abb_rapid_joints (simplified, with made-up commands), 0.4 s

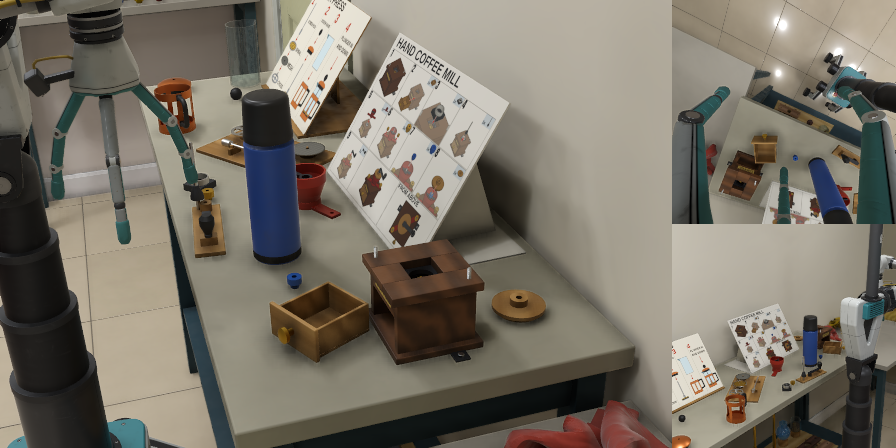R joints 71 117 -58 123 -75 98 100, 226 -473 275, 0 0 -100, 0 100 0, 175, tips 0 -96 200, 83 48 200, -83 48 200. Torso joints 471. Base. Camera 306 -1487 733, 16 88 -46, 98 -20 -4
MoveAbsJ [71.3,116.7,-57.9,122.9,-75.0,98.0,99.5], v10, fine, tool0;
g_MoveTo 174.9;
Set_thumb [0.0,-96.2,199.6];
Set_index [83.2,47.9,199.6];
Set_middle [-83.2,48.0,199.6];
Set_torso [470.6];
Set_base [0.0,0.0,0.0];

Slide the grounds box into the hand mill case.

MoveAbsJ [71.3,116.8,-58.4,122.4,-75.1,97.7,98.8], v20, fine, tool0;
Set_base [-0.4,-7.9,0.9];
